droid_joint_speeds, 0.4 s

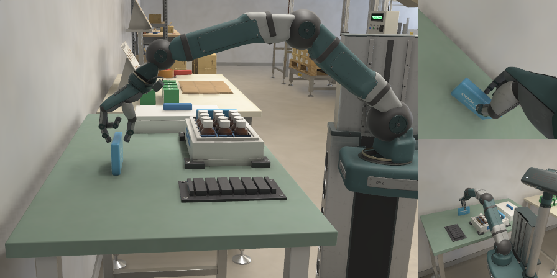R joints 78 41 66 36 -2, 223 -696 82, -3 0 -100, 24 -97 0, 17, tips 15 24 124, 15 68 125, 6 44 74. Torso joints 492. Base. Camera 1359 -308 393, -96 -13 -26, -14 99 2

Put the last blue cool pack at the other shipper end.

[0.00, 0.01, 0.01, -0.02, 0.00, 0.92, 0.000, 0.012, 0.001, 0.000, -0.011, 0.001, 0.000, 0.000, 0.000, 0.000, 0.000, 0.000, 0.000]
